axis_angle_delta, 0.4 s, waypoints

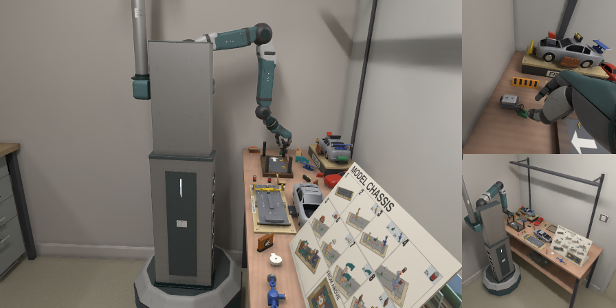R 254 -462 64, 47 -4 -88, -28 -96 -10, 12, tips 15 27 124, 16 66 125, 6 44 74. Base. Camera -1356 -274 539, 95 5 -32, 6 -100 3

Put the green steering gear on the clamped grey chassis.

position: 2.4 0.5 -3.4; rotation: 0.12 0.10 0.99 3.0; gripper: 1.2; thumb: 0.1 0.0 0.0; index: 0.0 0.0 0.0; middle: 0.0 0.0 0.0
base: 0.0 0.0 0.0
